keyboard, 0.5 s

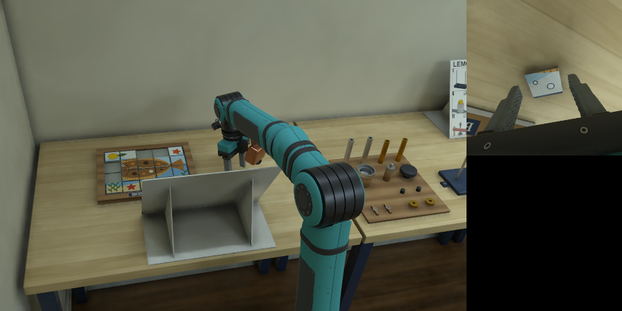R 78 969 1190, 15 98 -11, 59 0 81, 65. Base. Camera 1010, 4 61 79, 100 -7 0

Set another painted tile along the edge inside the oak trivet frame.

> f18
